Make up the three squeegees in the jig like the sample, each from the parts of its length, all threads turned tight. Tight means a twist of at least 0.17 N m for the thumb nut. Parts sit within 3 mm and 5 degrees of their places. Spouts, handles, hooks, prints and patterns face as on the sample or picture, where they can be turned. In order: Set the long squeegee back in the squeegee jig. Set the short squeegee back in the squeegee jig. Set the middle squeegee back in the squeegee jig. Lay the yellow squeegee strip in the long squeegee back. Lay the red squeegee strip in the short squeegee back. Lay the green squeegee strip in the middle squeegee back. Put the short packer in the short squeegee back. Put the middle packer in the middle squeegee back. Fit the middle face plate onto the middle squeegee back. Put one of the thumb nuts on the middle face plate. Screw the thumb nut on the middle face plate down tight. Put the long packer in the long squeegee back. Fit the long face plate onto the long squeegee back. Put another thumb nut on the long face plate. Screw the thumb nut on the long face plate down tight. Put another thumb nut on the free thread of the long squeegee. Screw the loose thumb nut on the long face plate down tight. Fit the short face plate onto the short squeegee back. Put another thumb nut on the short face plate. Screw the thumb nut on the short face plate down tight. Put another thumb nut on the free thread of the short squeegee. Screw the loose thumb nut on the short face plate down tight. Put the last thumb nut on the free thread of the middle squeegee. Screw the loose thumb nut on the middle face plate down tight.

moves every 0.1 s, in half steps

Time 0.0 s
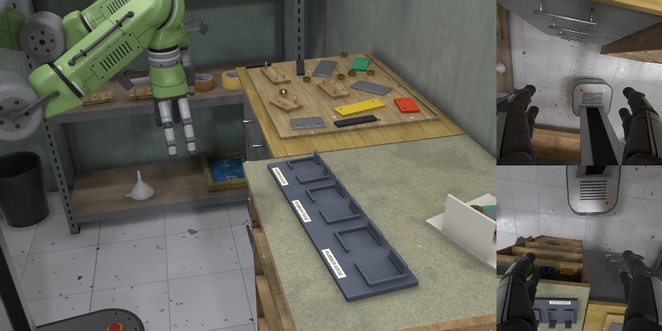C530 R456621489500600500469500595126t518426647i518574647m482574647r482426647e395586452 L449621563500600500531500405126t518574647i518426647m482426647r482574647e379584548

R497498500 L497498500
Rt500498499i500503499m500503499r500497499
R499500499t500490495i500510495m500510495r500490495
Rt500481488i500520489m500520489r500480489 L499500499
Rt500476483i500525484m500525484r500475484
Rt500482485i500520486m500520486r500480486
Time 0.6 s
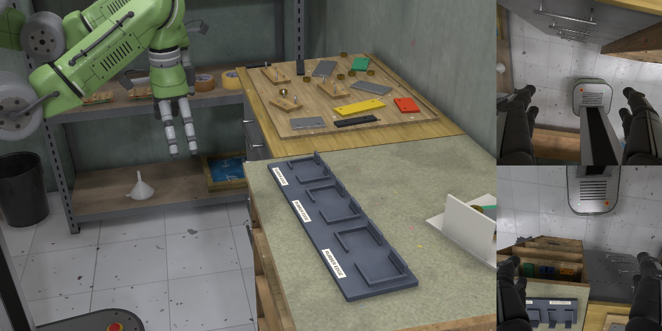C530 R457621489500600500469500595126t518405633i518594635m482594635r482406635e395586452 L450621563500600500531500405126t518574647i518426647m482426647r482574647e379584548

hold
hold
Ri500502498m500502498r500498498
Rt500501500
Rt500506506i500493504m500493504r500507504 L497500497
R500498503t500512510i500487508m500487508r500513508 L497502497
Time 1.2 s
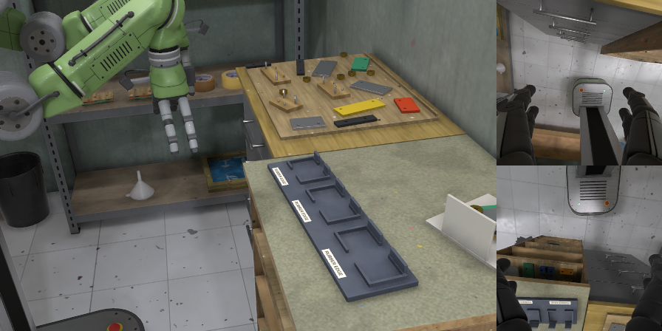C530 R457621489500600500469500595126t518402630i518599631m482599631r482401631e395586452 L449621563500600500531500405126t518574647i518426647m482426647r482574647e379584548

R506496508t500513510i500487508m500487508r500513508 L494514492
R516494515501502499500t500513509i500488508m500488508r500512508 L488528483500500503500
R526492525501504499500t500511508i500489508m500489508r500511508 L475552474497500506500
R533490532500506500500t500509506i500488508m500488508r500512508 L464572468497500509500e467532491
R539488537500506500500t500501500i500494503m500494503r500506503 L450592466496500510500e452530490
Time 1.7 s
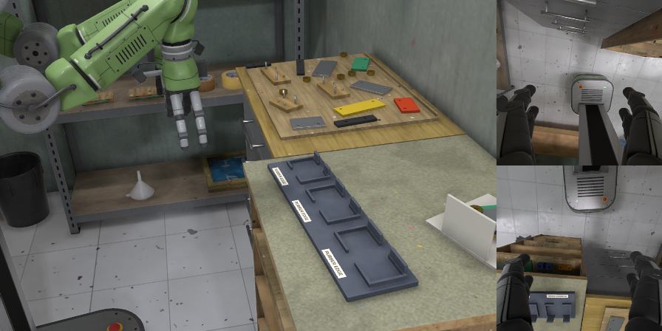C530 R463619495500600500472500596126t518420643i518581643m482581643r482419643e401585456 L444633557495600499531500405126t518574647i518426647m482426647r482574647e375590547

R539484540501506499500t500514505i500475508m500475508r500525508 L440600465496500510500
R538482542501506499500t500501501i500497502m500497502r500503502 L430604469496500510500
R535480542501506499500t500500501 L424602475496500510500
R533482540500506500500t500496500 L420602482496500510500
R532484539501506499500 L419604486495500511500
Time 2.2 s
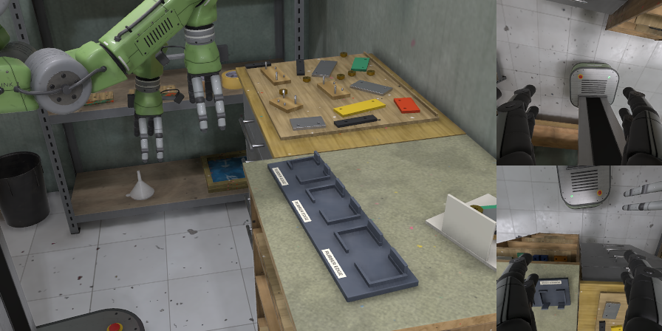C530 R473615506499600500477500597126t518422645i518576646m482576646r482424646e413580464 L425660550486599495531500405126t518574647i518426647m482426647r482574647e359600544

R531484537501506499500 L415604488496500513500
R528484538501506499500t500501500 L413602489497500511500
R523484536501506499500 L411600489496500510500
R521484536501506499500 L408600489496500510500
R518484534501506499500 L406598488496500510500
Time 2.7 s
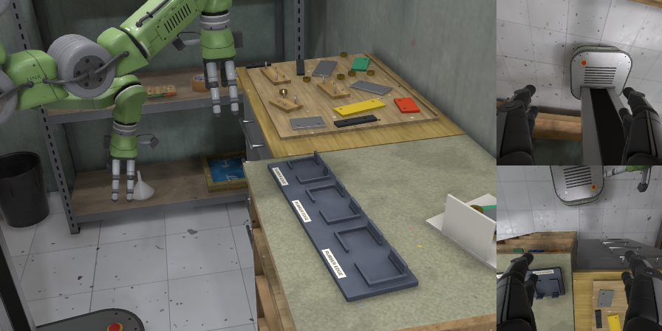C530 R480611516500600500483500599126t518423645i518576646m482576646r482424646e422577472 L402687548475596492531500405126t518574647i518426647m482426647r482574647e345606542

R518484534501508499500 L405598487496500510500
R515484531501506499500e519478521 L402598487497500509500
R513484529500506500500 L402598487497500509500
R511484529500506500500 L402596487496500510500
R509486528501506499500e515482519 L403592485496500510500e491510495
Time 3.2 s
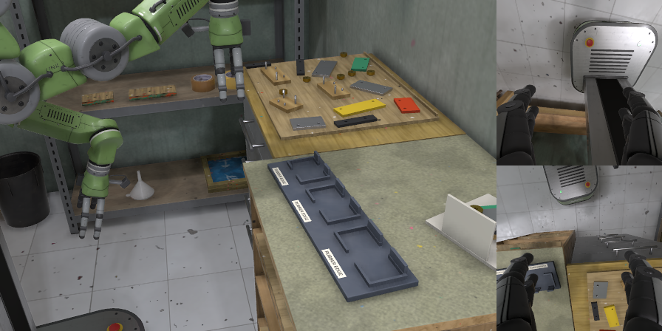C530 R484608523500600500488500599126t518423645i518576646m482576646r482424646e428572478 L379710545467594489531500405126t518574647i518426647m482426647r482574647e337609540

R508488524501506499500e510480515 L410584484497500509500e494512497
R506488520e506482514 L420572485499500507500e497512497
R502490516501504499500 L437556487499500504500
R500492511 L456540491499500504500
R500494506500502500500 L472524495
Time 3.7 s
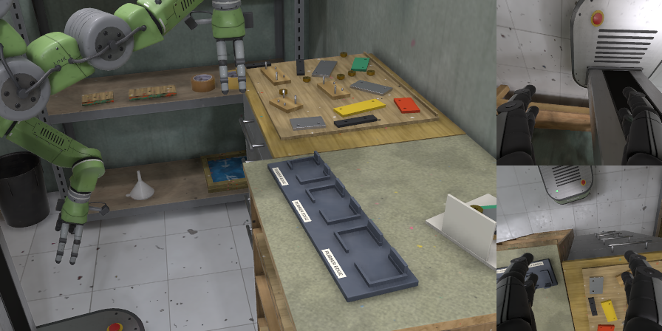C530 R485606529500600500492500600126t518423645i518576646m482576646r482424646e430568481 L360728541460591487531500405126t518574647i518426647m482426647r482574647e337612540

Re501488501 L486512498
R500498500 L493504499
hold
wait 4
R497498497
hold
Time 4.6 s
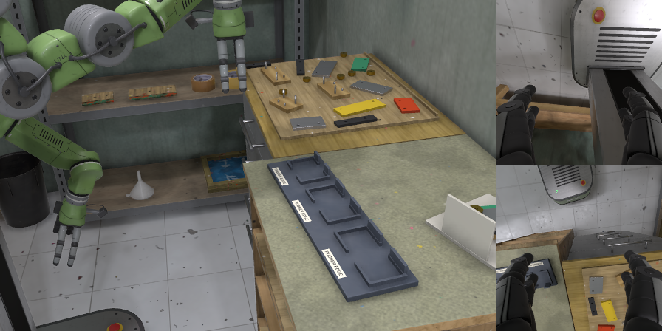C530 R486605529500600500492500600126t518423645i518576646m482576646r482424646e430567482 L359729541460591487531500405126t518574647i518426647m482426647r482574647e338612539

R497496497
hold
R497498497
hold
B501501501
B506505505
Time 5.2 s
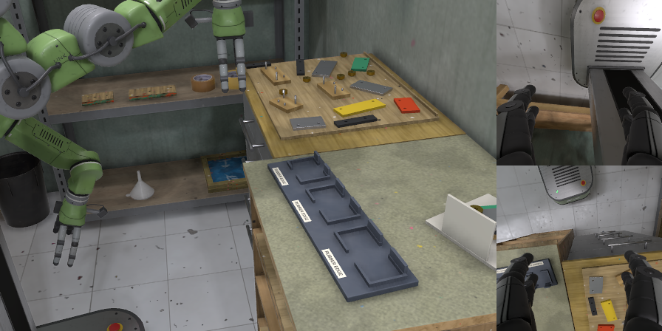C530 R485605529500600500492500600126t518423645i518576646m482576646r482424646e430567482 L359729542460591487531500405126t518574647i518426647m482426647r482574647e338612540

B515514512
B525524520
B533532528
B540539534
B545544538
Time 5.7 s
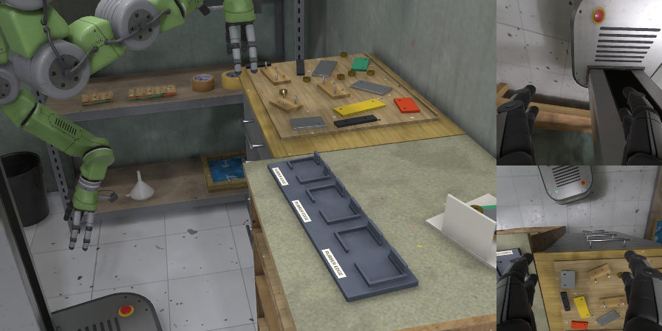C530 R491605559500600500483500599126t518423645i518576646m482576646r482424646e439567504 L364729560461591484539500408126t518574647i518426647m482426647r482574647e343612554

B547547539
B546546539
B544543537
B539538534
B532531528
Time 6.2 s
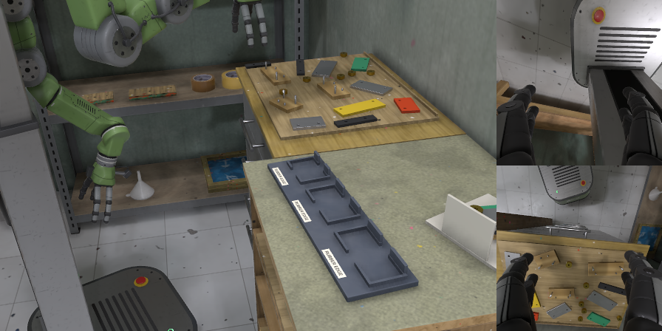C530 R495605606500600500470500595126t518423645i518576646m482576646r482424646e450566543 L369730589464591478551500414126t518574647i518426647m482426647r482574647e348612580

B524523520
B514513512
hold
hold
hold
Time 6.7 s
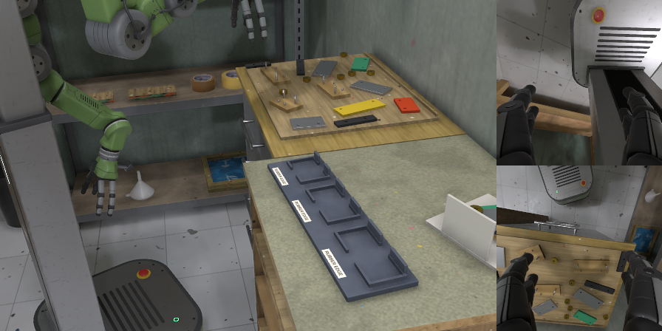C530 R494605615500600500467500595126t518423645i518576646m482576646r482424646e452567555 L369729595464591477554500416126t518574647i518426647m482426647r482574647e349612588

hold
hold
hold
hold
hold
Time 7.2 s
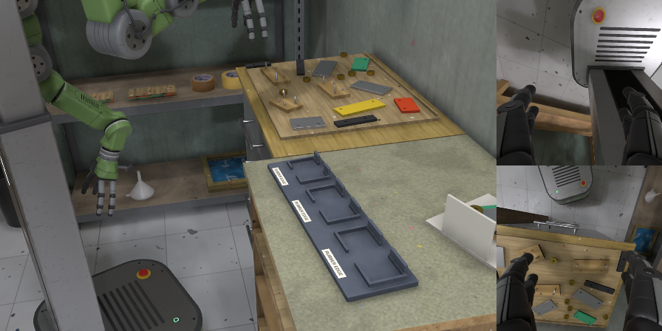C530 R495605616500600500467500595126t518423645i518576646m482576646r482424646e453567555 L369730595464591477554500416126t518574647i518426647m482426647r482574647e349612588

hold
hold
R503502500
R507508507
R519522518e513502515
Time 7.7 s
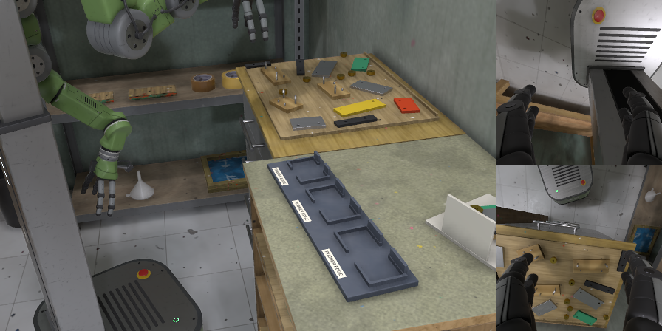C530 R496606616500600500468500595126t518423645i518576646m482576646r482424646e453567556 L369729595464591477554500416126t518574647i518426647m482426647r482574647e349612588

R530538529500502500500e522506524
R542558540
R552574547501504499500
R553580548
R546582544
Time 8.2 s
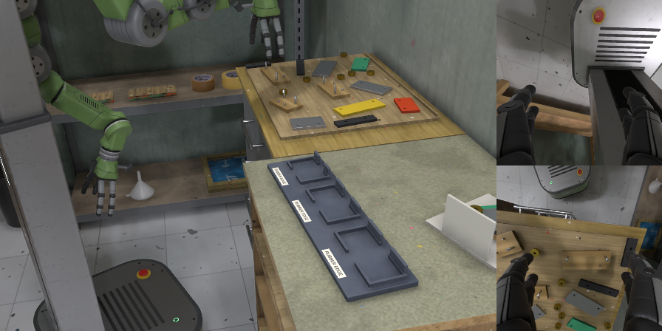C530 R508624627499600499470501595126t518423645i518576646m482576646r482424646e462571566 L369729595464591477554500416126t518574647i518426647m482426647r482574647e349612588

R535568533504502498500
R525550523
R514528514
R507514507
R503504500501500499500
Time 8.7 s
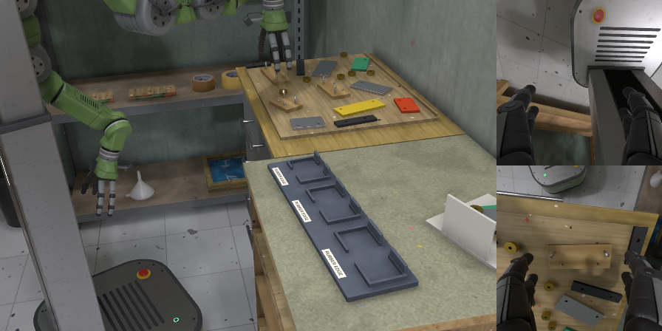C530 R513634632500600500470500596126t518423645i518576646m482576646r482424646e466573571 L369729595464591477554500416126t518574647i518426647m482426647r482574647e349612588

hold
hold
hold
R500504500
R500510500
R497518500
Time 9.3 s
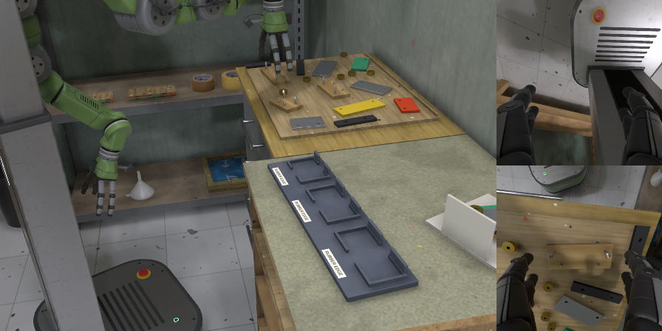C530 R513635633500600500471500596126t518423645i518576646m482576646r482424646e466574571 L369729595464591477554500416126t518574647i518426647m482426647r482574647e349612588

R499524499
R499528499
R500532497
R499532499
R499528499
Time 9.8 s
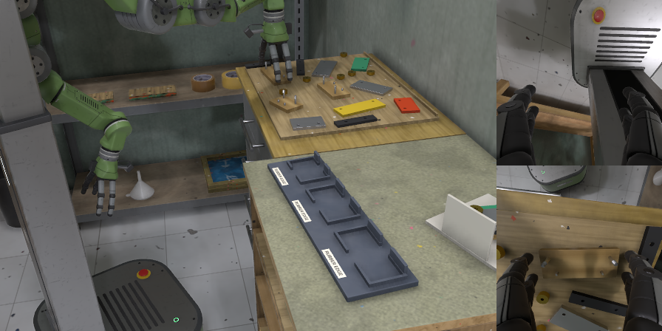C530 R513642633500600500470500596126t518423645i518576646m482576646r482424646e467576571 L369729595464591477554500416126t518574647i518426647m482426647r482574647e349612588

R499520499
R499512499
R500506497
hold
hold
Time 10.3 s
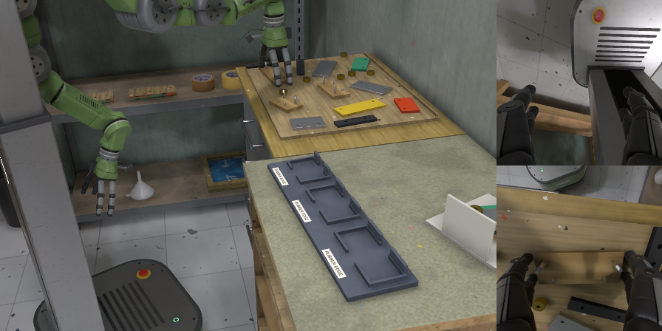C530 R513645633500600500471500596126t518423645i518577645m482577645r482423645e467577571 L369729595464591477554500416126t518574647i518426647m482426647r482574647e349612588

R498498496
R498492496i500500499m500500499
R500492497
hold
Ri500501500m500501500
hold
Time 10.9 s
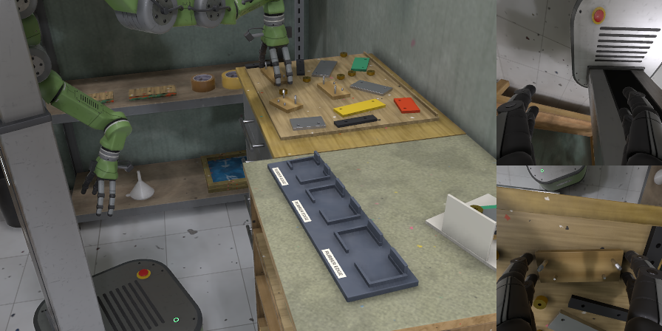C530 R513644633500600500470500596126t518423645i518577645m482577645r482423645e467577571 L369729595464591477554500416126t518574647i518426647m482426647r482574647e349612588

Rt500504501r500505501
Rt500510501i500494502m500494502r500510501
Rt500513501i500488502m500488502r500512501
Rt500510500i500488501m500488501r500512500
Rt500505502i500493503m500493503r500506502
Rt500510504i500482506m500482506r500519505
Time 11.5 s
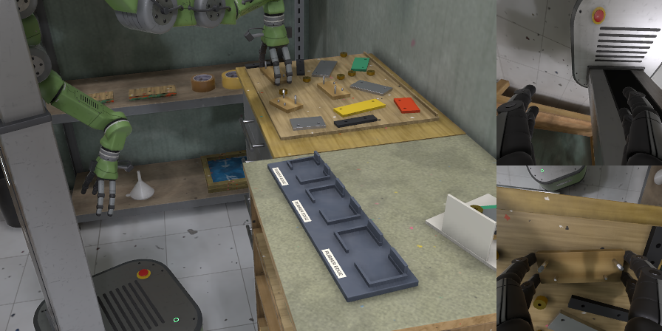C530 R513644633500600500470500596126t518431645i518573645m482573645r482431645e467577571 L369729595464591477554500416126t518574647i518426647m482426647r482574647e349612588

Rt500519506i500468508m500468508r500531506
Rt500522505i500464507m500464507r500535505
Ri500465506m500465506r500536504
hold
R497498497
R497488497
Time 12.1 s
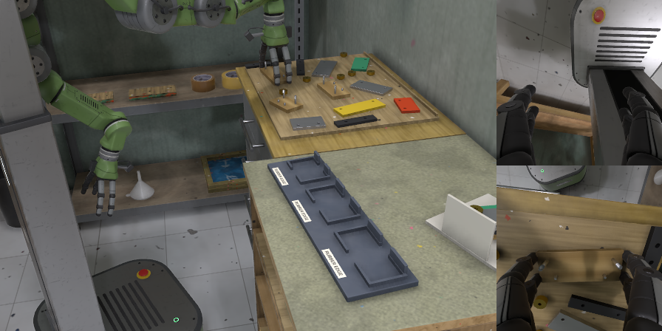C530 R513644633500600500471500596124t518431647i518572647m482572647r482431647e467577571 L369729595464591477554500416126t518574647i518426647m482426647r482574647e349612588

R499476499
R500460497
R498450496
R501446490
R504450479
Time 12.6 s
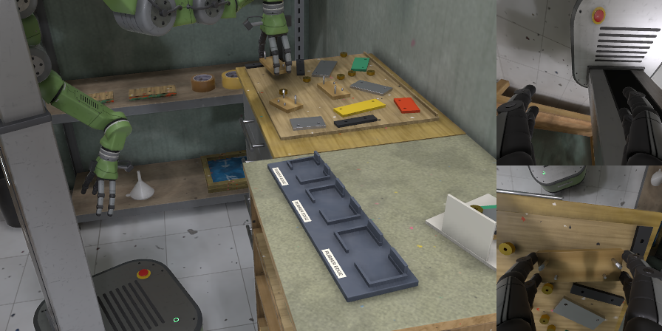C530 R513634632500600501470499596124t518431647i518572647m482572647r482431647e466574570 L369729595464591477554500416126t518574647i518426647m482426647r482574647e349612588

R506466453
R510478426
R513486396
R517488372499502501500
R519490361
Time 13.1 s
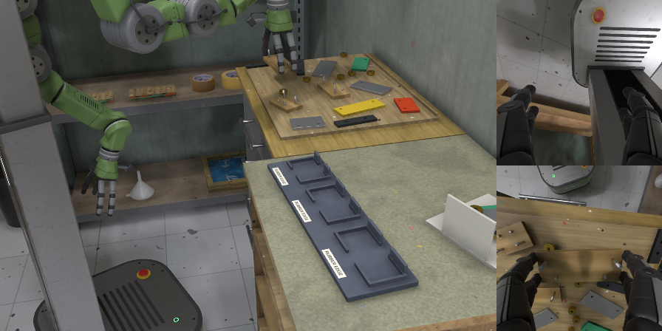C530 R516629612500600501471499596124t518431647i518572647m482572647r482431647e463579556 L369729595464591477554500416126t518574647i518426647m482426647r482574647e349612588

R519488358
R519488358
R521490357497502500500e476500424
R521492357e477494431 Le507496504
R521492357e477492437 Le504500501
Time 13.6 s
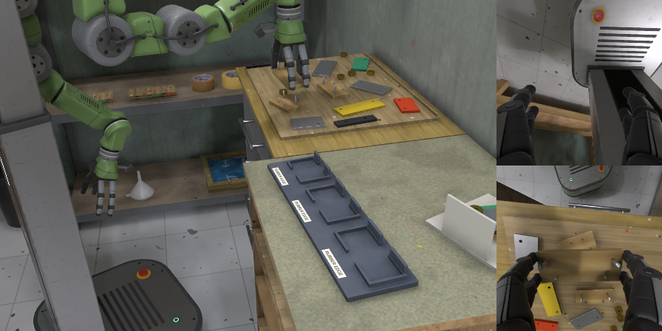C530 R521626575500600501472499596124t518431647i518572647m482572647r482431647e457581536 L369729595464591477554500416126t518574647i518426647m482426647r482574647e350611588

R519494358
R519492358i500467506m500467506r500537504
R518494357e490506455
R519494355e498510459
R521496357497502500500
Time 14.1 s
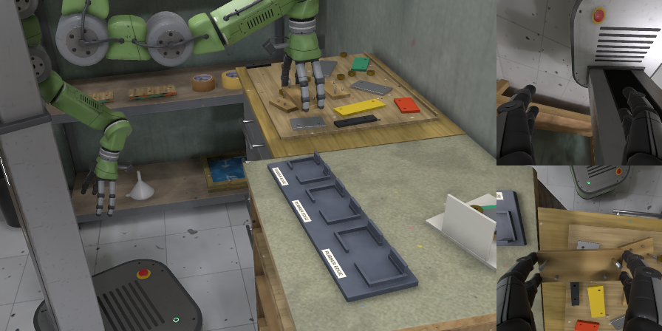C530 R526624539500600501472499596124t518432648i518572647m482572647r482432647e453582523 L369729595464591477554500416126t518574647i518426647m482426647r482574647e349612588

R521496357
R519498358
R521498357
R519498355
R519500358
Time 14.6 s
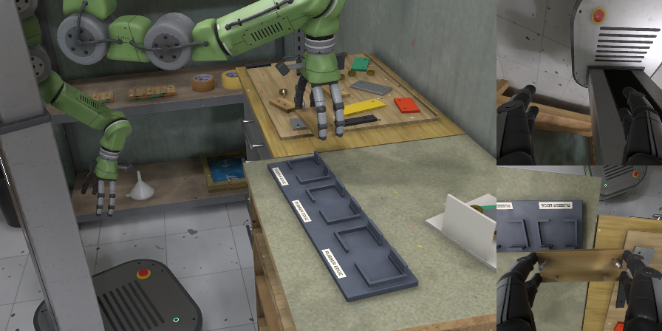C530 R531623503500600501473499596124t518432648i518572647m482572647r482432647e457580512 L369729595464591477554500416126t518574647i518426647m482426647r482574647e349612588

R521502357e534484450
R519502355499502499500e537480444
R519502358e540478441
R519502358
R519502358
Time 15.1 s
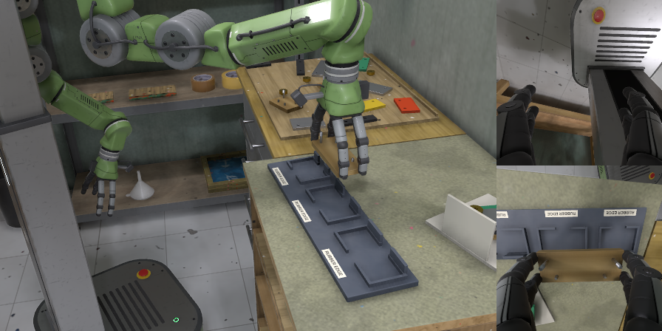C530 R537624466500600501474499596124t518432648i518572647m482572647r482432647e468575497 L369729595464591477554500416126t518574647i518426647m482426647r482574647e349612588

R518504357
R519504361
R518502368
R516500382497502497500
R512500401
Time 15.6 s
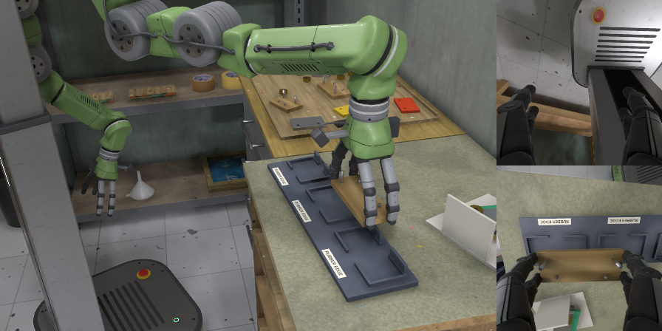C530 R541626432500600502474498597124t518432648i518572647m482572647r482432647e479566477 L369729595464591477554500416126t518574647i518426647m482426647r482574647e349612588

R510500426e526476450 Le500500500
R506498448e516486466
R502498472e511494480 Le494502500
R501498487e507496490
Re504498496
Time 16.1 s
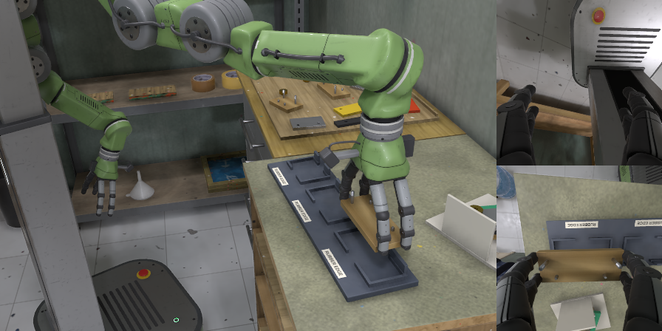C530 R543626419500600501474499597124t518432648i518572647m482572647r482432647e483562468 L369729595464591478554500416126t518574647i518426647m482426647r482574647e349612588

hold
Rt500520504m500466506r500538504
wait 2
R497496500
R496496502
R496496504
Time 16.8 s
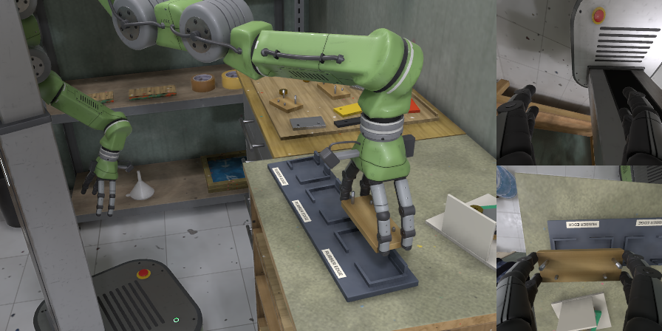C530 R543626419501600500475500597124t518432648i518572647m482572647r482432647e483562468 L369729595464591478554500416126t518574647i518426647m482426647r482574647e349612588

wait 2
R499496501
hold
R497498503
R496504504
R496512507
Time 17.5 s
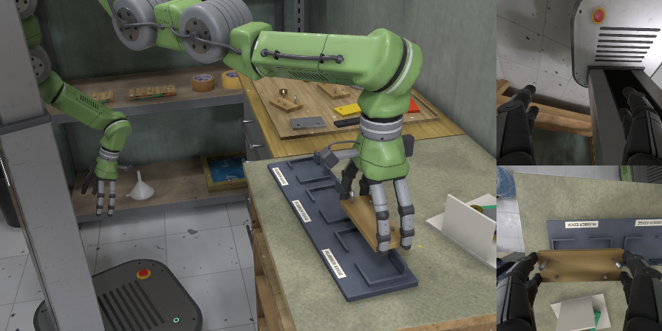C530 R543627420501600500474500597124t518432648i518572647m482572647r482432647e483563469 L369729595464591478554500416126t518574647i518426647m482426647r482574647e349612588

R497520509
R496528507
R496532504
R496534504
R497534503
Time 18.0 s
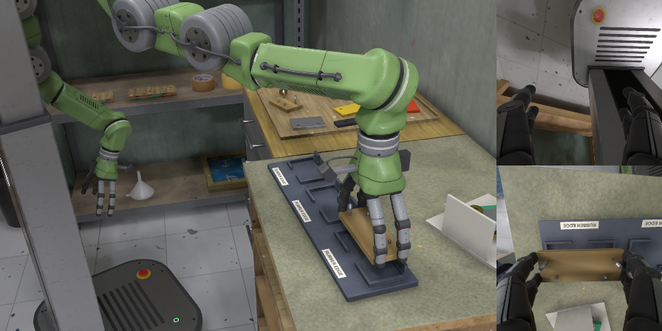C530 R543634421500600500474500597124t518432648i518572647m482572647r482432647e483567470 L369729595464591478554500416126t518574647i518426647m482426647r482574647e349612588

R497532503
R499528501
R499522501
R497516503
R497508500
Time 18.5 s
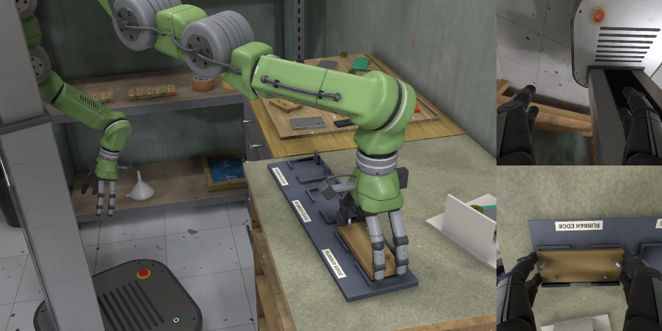C530 R543642421500600500474500597124t518432648i518572647m482572647r482432647e483569469 L369729595464591478554500416126t518574647i518426647m482426647r482574647e349612588

hold
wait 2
Rt500510502i500484504m500483504r500520504
Rt501500500i500500501m500500501r500500501
R497498503t500499500i500501500m500501500r500499500
Rt500498500i500501500m500501500r500499500
